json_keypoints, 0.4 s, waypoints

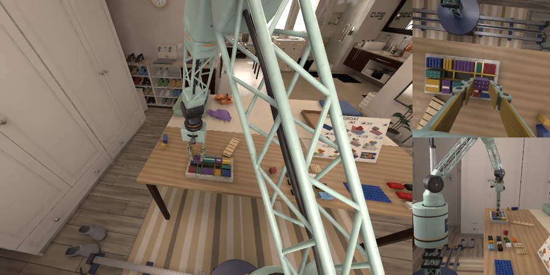R 606 350 117, 1 -2 -100, 3 100 -2, 45. Base. Camera 62 221 783, 73 10 -67, 13 -99 0
{"arm": {"points": [604.9, 352.4, 236.9, 605.1, 317.6, 117.6, 606.8, 382.2, 116.3]}, "base": [0.0, 0.0, 0.000]}

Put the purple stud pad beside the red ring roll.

{"arm": {"points": [600.0, 375.1, 229.8, 600.1, 347.6, 109.7, 600.2, 402.9, 109.8]}, "base": [0.0, -0.1, 0.000]}
